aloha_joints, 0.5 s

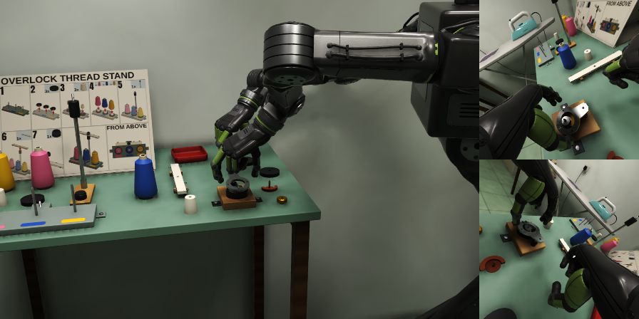R joints 56 44 -65 91 76 -48 -15, 541 -141 867, 6 8 -100, 60 79 10, 17, tips 17 25 106, 17 70 108, 7 43 75, -10 40 66, -22 39 60. L joints 95 12 -119 101 49 -73 132, 502 5 874, 8 -17 -98, -91 -40 0, 70, tips 15 -4 124, 23 -89 125, 6 -89 125, -10 -41 66, -22 -39 59. Torso joints 429. Base. Camera 285 1137 1332, 17 -92 -34, -98 -18 -1
[1.652, 0.208, -2.075, 1.761, 0.855, -1.270, 2.301, 0.73, 0.015, -0.004, 0.124, 0.023, -0.089, 0.125, 0.006, -0.089, 0.125, -0.010, -0.041, 0.066, -0.022, -0.039, 0.059, 0.982, 0.770, -1.140, 1.587, 1.334, -0.846, -0.265, 0.17, 0.017, 0.025, 0.106, 0.017, 0.070, 0.108, 0.007, 0.043, 0.075, -0.010, 0.040, 0.066, -0.022, 0.039, 0.060, 0.429, 0.000, 0.000, 0.000]

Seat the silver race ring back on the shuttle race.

[1.626, 0.233, -2.115, 1.771, 0.739, -1.157, 2.216, 0.73, 0.014, -0.004, 0.124, 0.023, -0.089, 0.125, 0.006, -0.090, 0.125, -0.010, -0.041, 0.066, -0.021, -0.039, 0.059, 0.981, 0.771, -1.140, 1.587, 1.335, -0.846, -0.266, 0.17, 0.017, 0.025, 0.106, 0.017, 0.070, 0.108, 0.007, 0.043, 0.075, -0.010, 0.041, 0.066, -0.021, 0.039, 0.059, 0.429, 0.000, 0.000, 0.000]
